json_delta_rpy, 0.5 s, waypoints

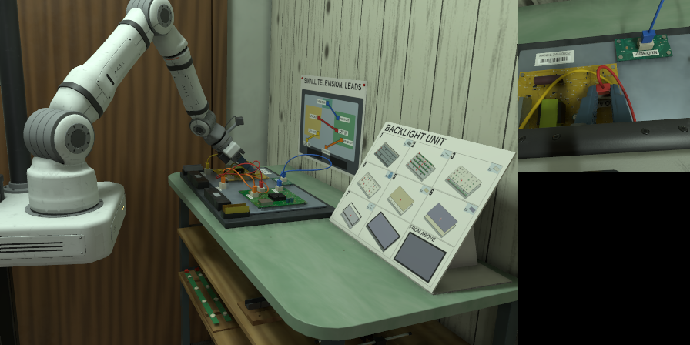R 539 434 61, 69 15 -71, 21 -98 0, 17. Base. Camera 330 -1092 426, 15 96 -24, 99 -15 2

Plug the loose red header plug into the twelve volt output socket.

{"arm": {"position": {"x": 1.0, "y": -0.6, "z": 2.9}, "rotation": {"roll": -0.4, "pitch": 1.1, "yaw": 0.1}, "grip": 0.00}}
